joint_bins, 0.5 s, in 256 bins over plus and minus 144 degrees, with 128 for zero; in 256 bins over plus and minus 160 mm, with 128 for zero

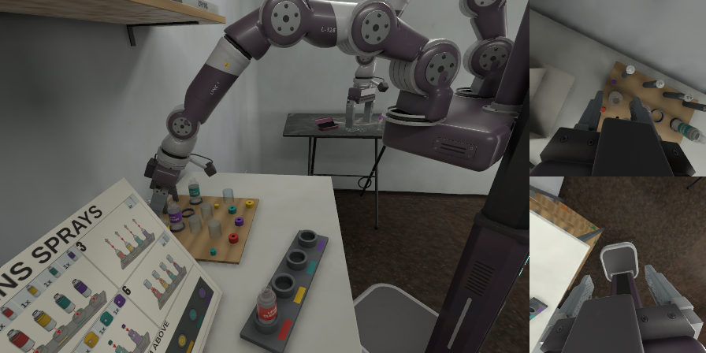R joints -29 19 23 113 0 24 29, 349 -28 1019, 0 0 -100, 0 -100 0, 94. L joints 60 62 9 67 1 16 -1, 367 712 942, 22 37 -90, 86 -50 1, 50. Torso joints 808. Base. Camera -230 824 1284, 73 -53 -44, -60 -80 -3

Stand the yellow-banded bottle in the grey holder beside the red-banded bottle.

128 128 128 128 128 128 128 255 128 132 129 126 128 126 128 136 128 128 128 128
